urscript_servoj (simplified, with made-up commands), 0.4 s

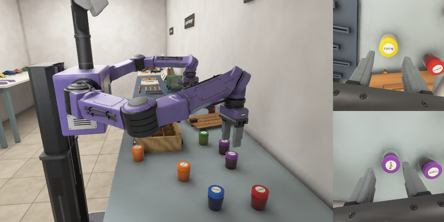R joints 87 52 104 78 -49 -127 58, 577 -345 105, 0 0 -100, -21 98 0, 51. L joints 108 46 73 76 -42 -108 -30, 593 303 106, 1 0 -100, 100 -5 1, 51. Torso joints 694. Base. Camera 258 -1004 434, 13 94 -30, 99 -14 -1
right: servoj([1.5232, 0.9133, 1.8212, 1.3660, -0.8538, -2.2175, 1.0164])
right: rq_move(118)
left: servoj([1.8845, 0.8014, 1.2741, 1.3201, -0.7409, -1.8869, -0.5293])
left: rq_move(117)
set_torso([0.694])
set_base([0.000, 0.000, 0.0000])

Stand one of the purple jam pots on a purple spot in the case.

right: servoj([1.5224, 0.9179, 1.8224, 1.3716, -0.8535, -2.2158, 1.0160])
left: servoj([1.8872, 0.8027, 1.2735, 1.3248, -0.7415, -1.8874, -0.5256])
set_base([0.000, 0.000, 0.0009])
